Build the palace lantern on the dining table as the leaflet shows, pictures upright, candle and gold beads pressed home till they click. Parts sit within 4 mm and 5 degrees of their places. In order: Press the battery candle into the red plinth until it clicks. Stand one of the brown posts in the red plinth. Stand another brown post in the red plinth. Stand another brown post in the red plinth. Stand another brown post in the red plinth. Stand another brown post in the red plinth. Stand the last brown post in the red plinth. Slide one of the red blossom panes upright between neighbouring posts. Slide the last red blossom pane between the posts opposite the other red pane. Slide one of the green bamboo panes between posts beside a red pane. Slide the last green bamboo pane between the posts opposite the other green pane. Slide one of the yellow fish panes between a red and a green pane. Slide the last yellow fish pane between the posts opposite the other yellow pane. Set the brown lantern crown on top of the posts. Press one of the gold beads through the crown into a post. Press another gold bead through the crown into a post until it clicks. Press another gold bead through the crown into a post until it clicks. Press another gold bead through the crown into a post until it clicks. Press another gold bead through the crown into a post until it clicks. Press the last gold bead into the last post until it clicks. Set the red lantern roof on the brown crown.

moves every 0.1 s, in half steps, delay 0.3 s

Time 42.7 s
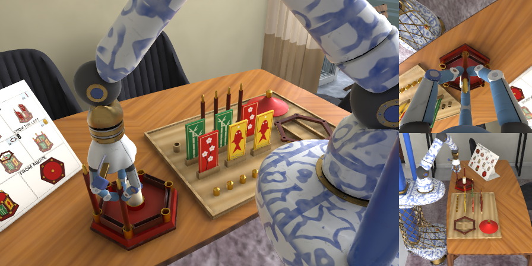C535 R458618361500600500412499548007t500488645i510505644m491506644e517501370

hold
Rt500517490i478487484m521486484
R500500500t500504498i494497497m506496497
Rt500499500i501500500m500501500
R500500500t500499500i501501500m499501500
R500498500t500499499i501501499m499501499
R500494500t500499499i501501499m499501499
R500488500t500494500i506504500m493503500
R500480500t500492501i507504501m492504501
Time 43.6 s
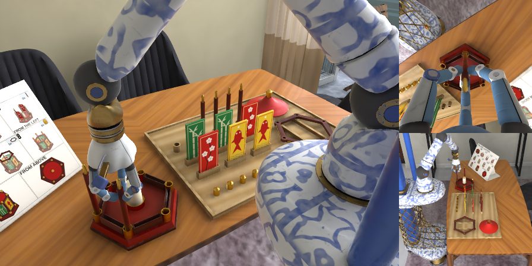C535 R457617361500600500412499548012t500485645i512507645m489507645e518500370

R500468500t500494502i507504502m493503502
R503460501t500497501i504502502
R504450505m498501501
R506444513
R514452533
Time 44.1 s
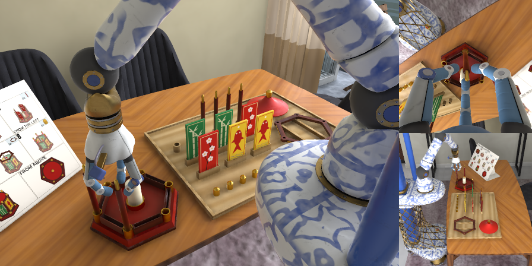C535 R458610361499600500412499548029t500477646i519511646m481511646e521497370

R523466555
R533484576
R539496588
R543502593
R543504595501500497500
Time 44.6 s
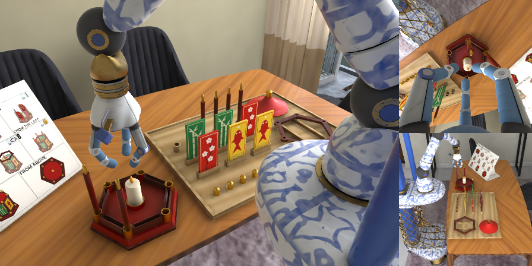C535 R461599370499600500412499548031t500477646i520512646m480512646e529492372

R542504596
R542504596
R542504596
R542504596
R541504594
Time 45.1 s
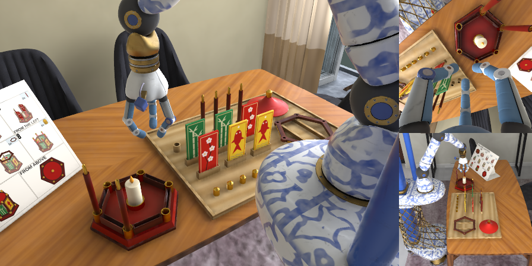C535 R473598395500600500412500548031t500477646i520512646m480512646e537489380

R543504595
R543506595
R543506593
R543508593
R543510593
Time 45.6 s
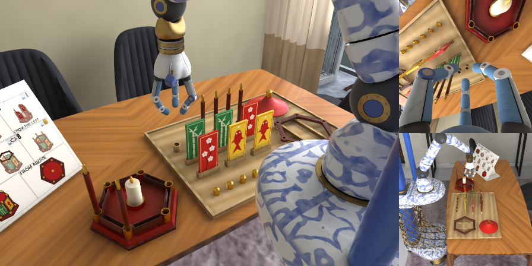C535 R485599421500600500412500548031t500477646i520512646m480512646e543490388

R541512594
R540514590
R535516577
R530520562
R519522542
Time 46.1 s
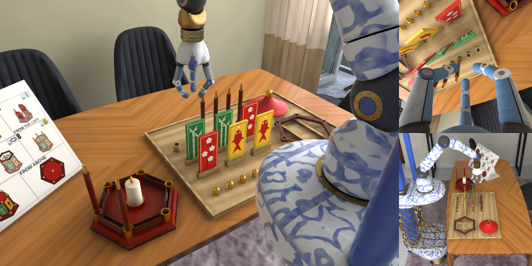C535 R497602449500600499412500548031t500477646i520512646m480512646e547496402

R510520524
R506514511502502499500
hold
hold
hold
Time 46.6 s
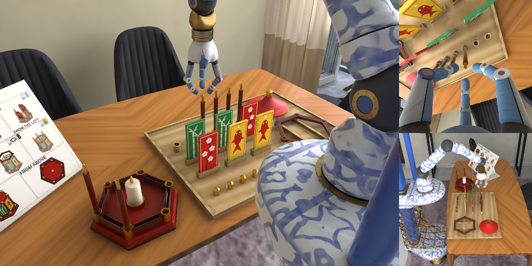C535 R502606459500600500412500548031t500477646i520512646m480512646e548500408

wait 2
R497520499
R496542499500498500500
R496556499
R498556501
R500548500
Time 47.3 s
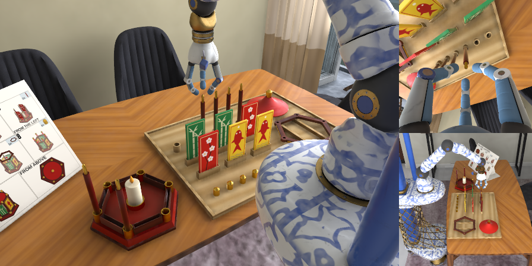C535 R502609459500600500412500548031t500477646i520512646m480512646e547502409

R502536499
R502520499
hold
R500502500
hold
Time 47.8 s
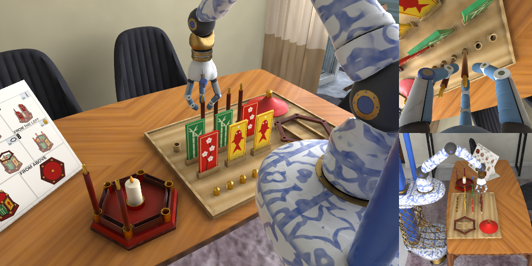C535 R502621459500600500412500548031t500477646i520512646m480512646e544507413

Rt500502500i498499500m502499500
Rt500507500i493496500m507496500
R500504500t500511500i490494500m510494500
Rt500503499i496498498m504498498
R500504500t500512494i483490490m516491490
Rt500503501i497498501m503498501
Rt500508497i490495496m509495496
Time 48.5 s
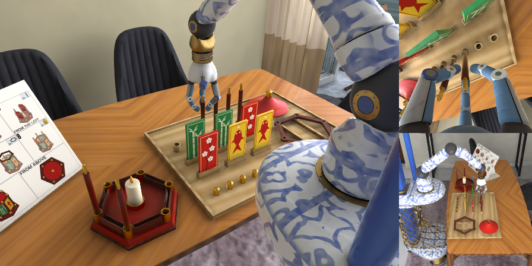C535 R502621459500600500412500548015t500485646i513508647m487508647e544507413

R500500500t500518489i477487483m522487484
R500500500t500525482i470482472m530482473
Rt500522486i473484477m527484478
R500498500t500522486m527484478
R500488500t500523485i472483476m528483476
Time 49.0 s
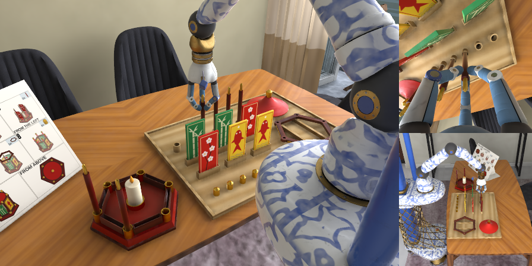C535 R502621459500600500412500548008t500487645i510506645m490506645e544507413

R500478500i472483475m529483475
R502466499
R499460496
R487460487
R474464475e504480480
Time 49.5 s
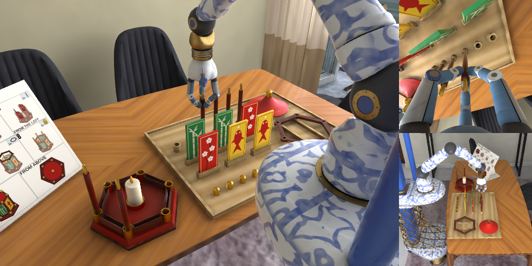C535 R502618459500600500412500548007t500488645i509506645m490506645e545505412

R455472456
R439478441
R428484432
R425488429
R426492428498500501500
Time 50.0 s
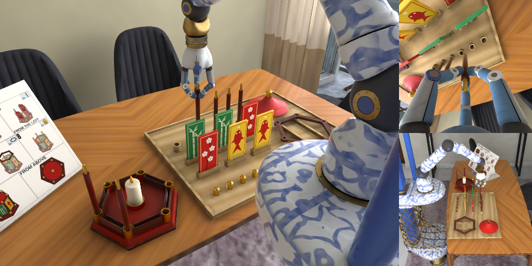C535 R494607452500600500412500548007t500488645i509506645m490506644e544500405

R426494428
R425496429
R424496427t500522486i478488481
R426498428t500520486i478489482m524484478
R431500429t500495504i507506507m494501505
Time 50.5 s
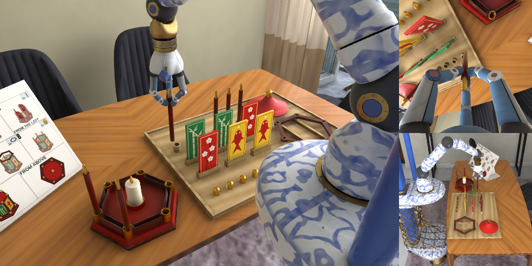C535 R476604435500600500412500548000t500491643i503501640m495507643e536500399

R455500456t500497502i504504504m497499502
R484502484t500509495i491497495m511491492
R500502500t500500501i504503503m498500501
R500502500500500500500t500501500i498500500m503498499
R500502500t500499501i500501501m501500500
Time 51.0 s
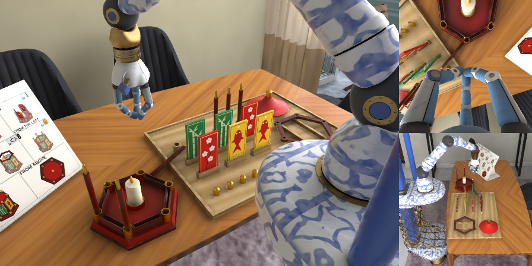C535 R458603417501600500412501548003t500488646i506502644m492505645e525503392

Rt500499502i503502502m497502502
Rt500499502
R503502503500502500500t500493500i507505501m493505501
R506502511497508499500t500489500i510507501m490506501
R510506518493516498500m491505500
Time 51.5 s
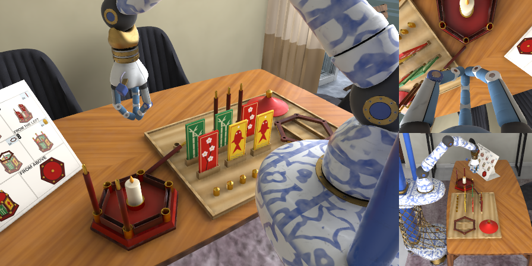C535 R458603417501600500412501548004t500489646i508504646m492504646e525503392

R514516523491526499500i505503500
R516524522490534497500m498501500
R515528520489536498500
R514528516489536498500
R516526516489536498500
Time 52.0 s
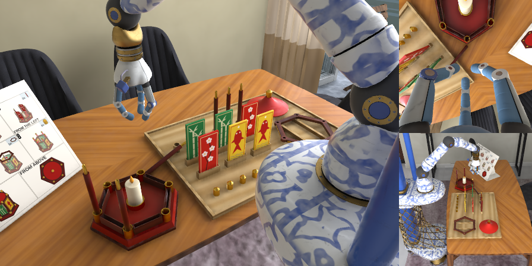C535 R460604420501600496418503558027t500478647i518511647m482510647e525504394

R516526516489536498500
R514526516489534498500
R514526516489534498500
R513524514489536498500
R513524514489536498500
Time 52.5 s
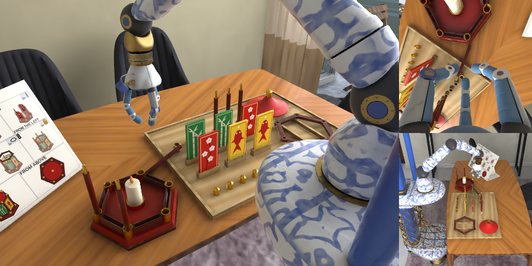C535 R464611425501599485443513581028t500478647i519511646m481511647e525509400

R513524514489536498500
R513524514489536498500
R513524514489534498500
R513524514489534498500
R515524514489536498500
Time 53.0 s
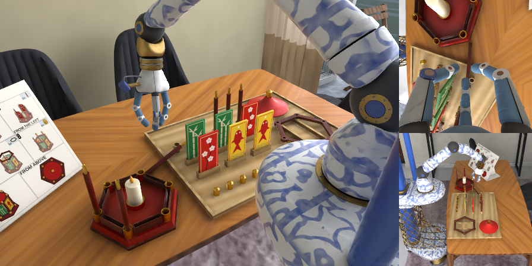C535 R468617428497597475473523593028t500478647i519511646m481511647e526513405

R515524514489536498500
R515524514489536498500
R515524514489536498500
R513524514489536498500
R513526514489534498500
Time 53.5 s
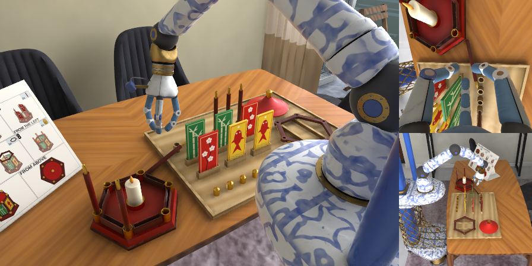C535 R471624432489593466508535593028t500478647i519511646m481511647e529517412

R515528514489534498500
R515528514489536498500
R515528514489536498500
R515532512489536498500
R512536511489536498500
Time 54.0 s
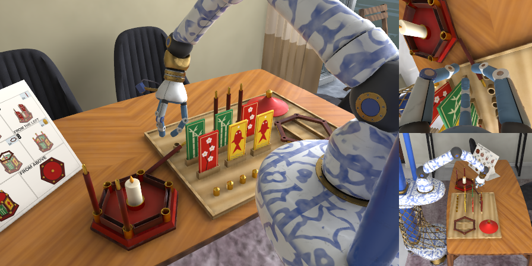C535 R475629435481590462536543583028t500478647i519511646m481511647e531521416

R509536507490530497500
R506536504495518498500
R503530501497508499500
hold
hold
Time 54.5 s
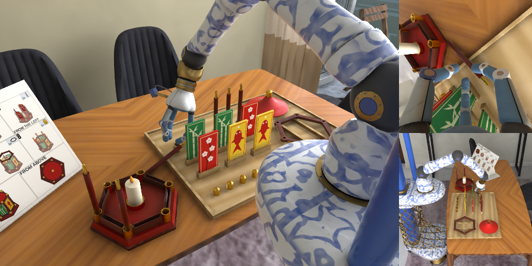C535 R478639438470587460562549561028t500478647i519511646m481511647e534527421

hold
hold
R500502500
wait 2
R497512492503502501500
R495522487503504501500
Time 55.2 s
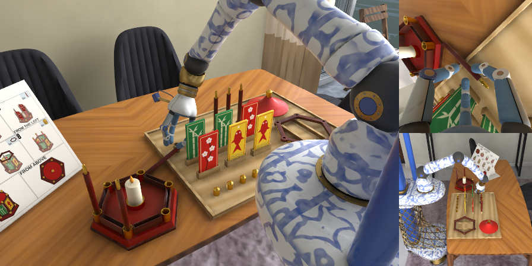C535 R478641438469587460564550559028t500478647i519511646m481511647e534528422

R493528486
R491530486500502500500
R492528488
R492522490
R496514495
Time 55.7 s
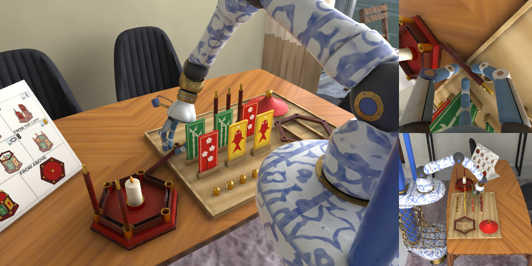C535 R476646435468587462565549558028t500478647i519511646m481511647e533530422

hold
R500502500
hold
hold
hold
Rt500506500i496498500m504498500
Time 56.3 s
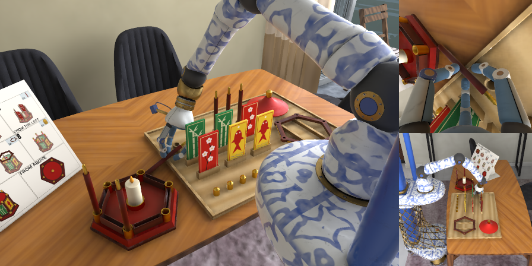C535 R475649434468587462565549558028t500478647i519511646m481511647e532532422

hold
Rt500506500i496498500m505497500
Rt500500499i496497500m505497500
Ri496497500m505497500
Rt500503499i499499499m502499499
Rt500507498i496498497m505498497
Rt500509497i491496495m509495494
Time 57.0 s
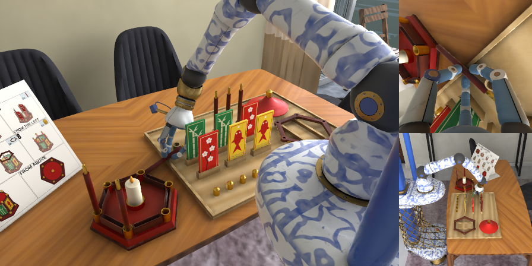C535 R475649434468587462565549558017t500483647i514508647m486508647e532532422

Rt500508497m510495494
Rt500507497i490496495m511495494
Rt500507497i490496495
Rm511496495
hold
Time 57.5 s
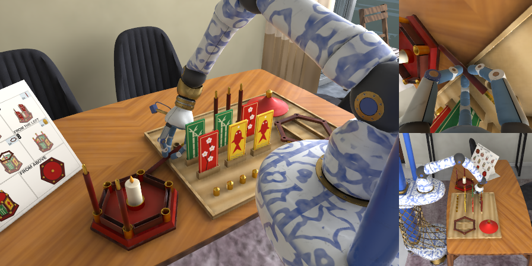C535 R475649434468587462565549558012t500486646i513506646m487506646e532532422

R500502500
R500500500
R501496502
R503492503i489497495m512496494
R504488505
R505484507m512497494
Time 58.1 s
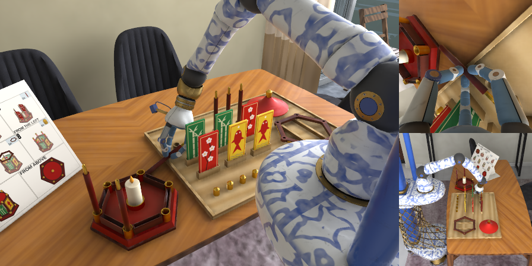C535 R475649434468587462565549558011t500487645i513506646m488506646e532531422

R505482507i488497495m513497494
R507480508t500502499
R508476510i488498494
R506474511m513497494
R506476511m512498494
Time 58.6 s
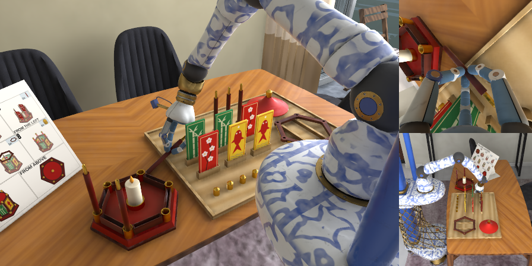C535 R477644436468587462565549558010t500490644i513507646m488507646e533528421

R505478509i489499495
R505482507i488499495
R504486505t500501500m513498494
R504492505
Rm513498494
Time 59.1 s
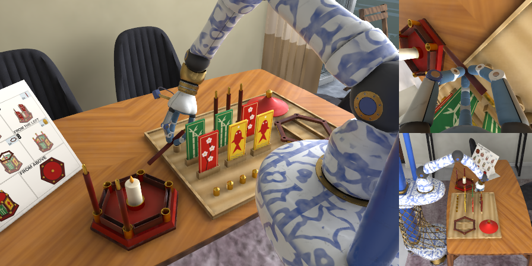C535 R478637438468587462565549558010t500490644i513507646m488507646e535524420

R500500500
Rm513499494
Ri488499495
hold
Rm512498494
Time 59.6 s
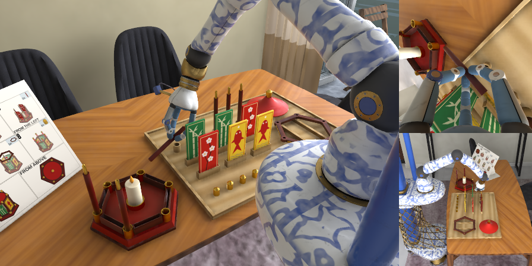C535 R479635439468587462565549558010t500490644i513508646m488507646e536523420

hold
hold
R500480500t500499500m513498494
R500458500502500499500
R499446498510500492500
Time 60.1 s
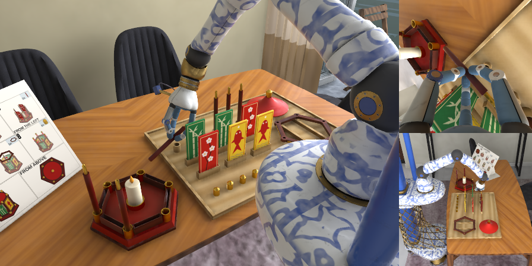C535 R479635439468587462565549558010t500491644i513508646m488508646e536523420

R498444494518500483500
R495446491522500478500
R492452490525500474500
R489456487525500474500t500504498i491494494m510493494
R485460482527500474500
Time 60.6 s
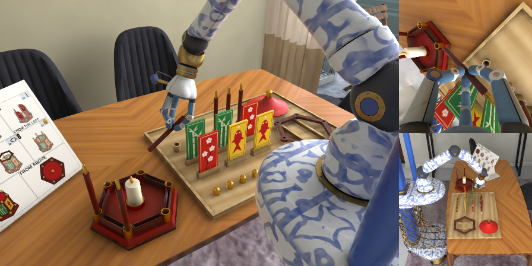C535 R479623439475592470568539562011t500490644i513508646m488508646e533510409

R484464478526500472500i491495495
R481466477526500472500t500502499i490498496m511498495
R480472473527500474500i491498497m509498496
R479478469527500474500i491498496
R476484468527500474500m509498496
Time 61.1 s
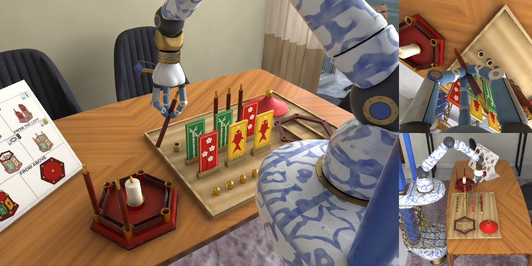C535 R476612435498600493574506567005t500493643i512504644m488503645e523503390

R484494478518500483500
R493500492
R500502500501500497500t500498501i494500497m507500497
Rt500496502i497501499m503502499
Rm504502499
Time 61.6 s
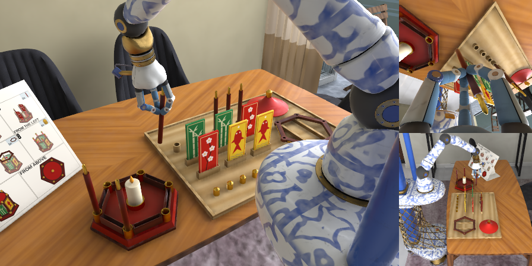C535 R472607429517598512572479566005t500493643i512504645m488503645e516504378

Rt500499501i495500499m505501499
Rt500501500i494499498m506499498
Rt500502499i493498497m508498497
Rt500502499i492498496m508498496
Rt500502499i491497496m509498496
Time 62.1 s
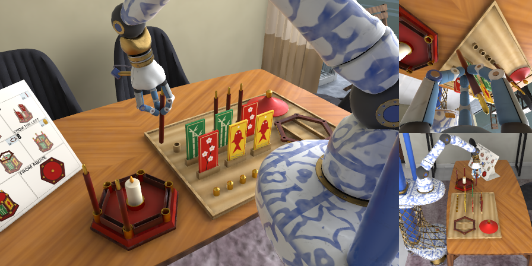C535 R472607429518598512572479566009t500490644i513505645m488505645e516504378

R499502496t500502499i491497496m509498496
R492502490
R487502481i491498496m509498496
R483502474502500499500
R478502467
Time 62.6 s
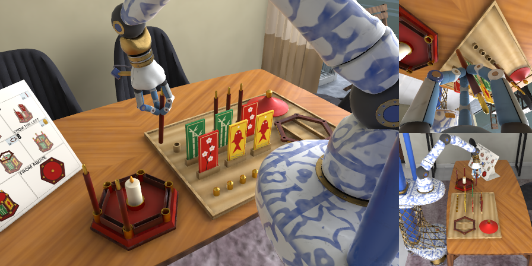C535 R471607429518598512572479566006t500493643i512504645m489503645e515505377

R474504462503500497500
R471504459503500497500
R471504459
R471506459504500499500
R472510461503500497500
